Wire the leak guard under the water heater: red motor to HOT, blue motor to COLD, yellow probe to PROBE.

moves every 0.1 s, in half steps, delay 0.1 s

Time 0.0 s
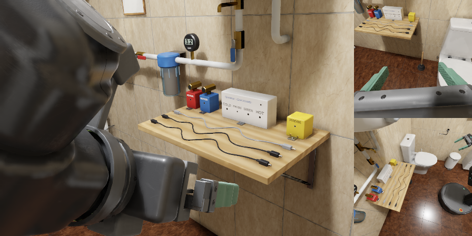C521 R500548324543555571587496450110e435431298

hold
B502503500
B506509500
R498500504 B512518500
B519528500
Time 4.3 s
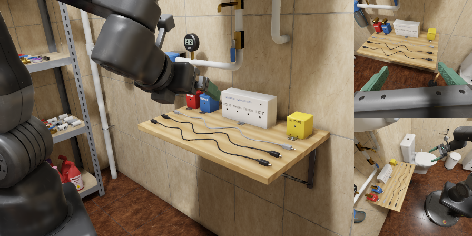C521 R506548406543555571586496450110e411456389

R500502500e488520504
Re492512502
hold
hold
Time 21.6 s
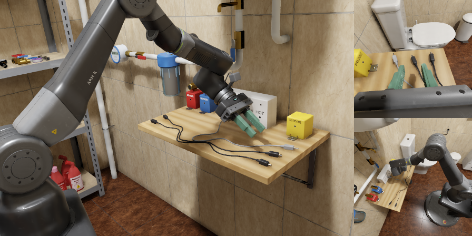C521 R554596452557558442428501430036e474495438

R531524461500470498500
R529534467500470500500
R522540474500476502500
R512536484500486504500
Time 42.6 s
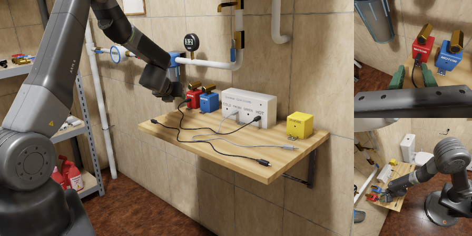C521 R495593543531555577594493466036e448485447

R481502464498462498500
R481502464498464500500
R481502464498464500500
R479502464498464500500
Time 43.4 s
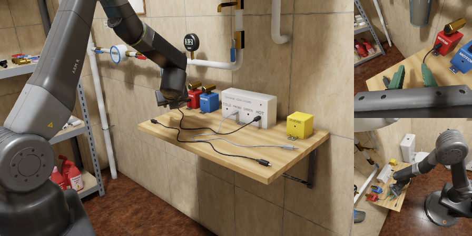C521 R487594529487557581598493521036e456484440

R481502464496464502500
R483502464496464504500
R483502464496464504500
R483502466494466502500
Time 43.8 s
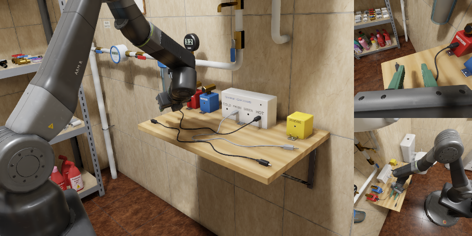C521 R483595521465558574589495546036e460486439

R485500470494468502500
R489500474496474502500
R492502480496482502500
R494500488498490502500
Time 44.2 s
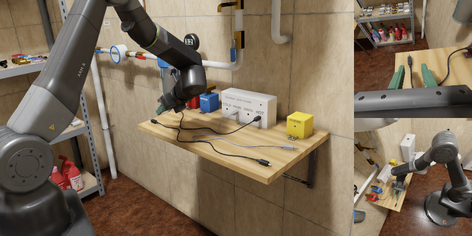C521 R480595515449560561576499565036e462488440

hold
hold
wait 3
R498498500
hold
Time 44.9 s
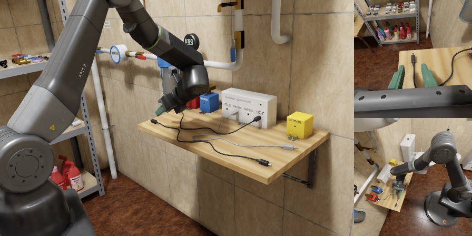C521 R479596513446560559573500568036e463488441

hold
hold
R488508510
R478518524502502498500
R469526531
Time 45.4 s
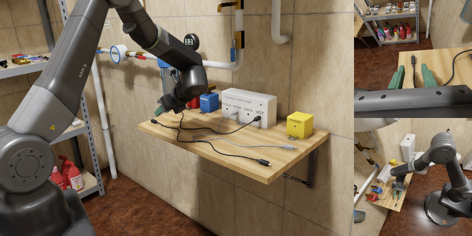C521 R478597515446560559573500568036e463489441

R467528533502502498500
R467532531
R471534527500502500500
R482530518
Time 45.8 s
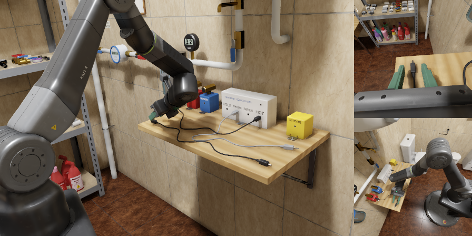C521 R471604522447560560574498567036e461492447

R492518508498500502500
R496508500
hold
hold
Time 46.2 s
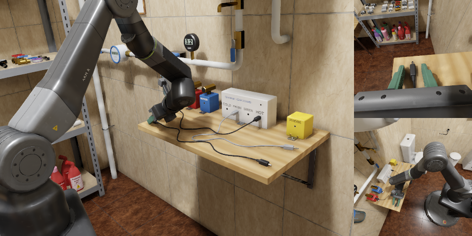C521 R469608524446560559574500567036e461495451

hold
hold
hold
R502498496
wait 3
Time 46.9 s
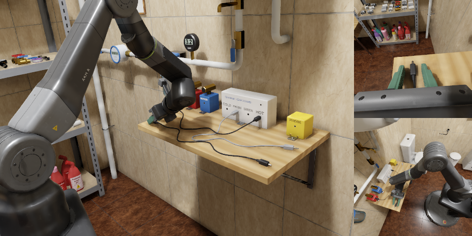C521 R470608524447560559574500567036e461495451

R498498498502500500464
hold
R500498498
hold
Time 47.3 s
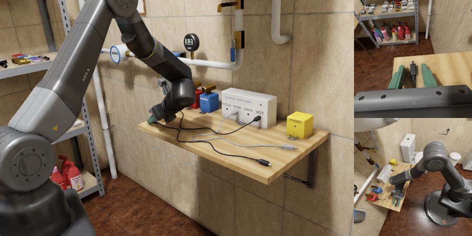C521 R469608524447560560574500567036e461495451

hold
hold
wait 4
R508484502502506498500
R518472506502516496500
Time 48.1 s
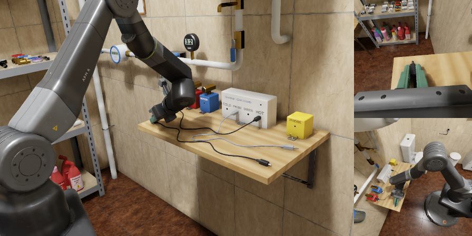C521 R470607524447560560574500567012e462495451

R524470506502526496500
R526476509504532496500
R528482509504534496500
R530484509502536498500
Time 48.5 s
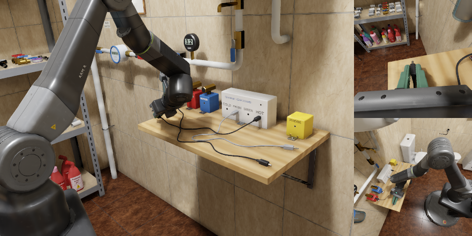C521 R474602526459560569584496553012e459490447

R532486509500536498500
R534488509500536498500
R536492509500538498500
R536494509500538498500
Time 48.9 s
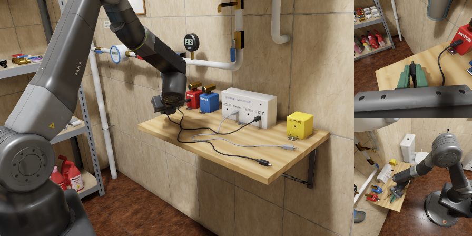C521 R481600528479560577595495529012e456486444

R536496507500536500500
R536496507500536500500
R538498507500536500500
R536498507500536500500
